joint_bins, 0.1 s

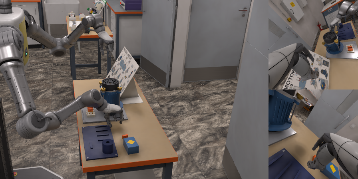R joints 13 43 -43 113 7 -55 48, 576 -232 78, 14 3 -99, 97 21 14, 27, tips 14 21 134, 17 81 135, 7 47 80, -11 43 71. L joints 29 38 -6 121 64 -97 -6, 589 253 306, 0 -1 -100, -62 78 0, 26, tips 14 -22 134, 16 -80 135, 7 -47 80, -11 -43 71. Torso joints 855. Base. Camera 335 -1644 963, 21 88 -43, 98 -22 4

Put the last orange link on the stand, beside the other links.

132 130 128 120 135 137 123 68 128 128 128 128 128 128 128 128 128 128 128 128 128 128 128 128 128 128 128 64 128 128 128 128 128 128 128 128 128 128 128 128 128 128 128 128
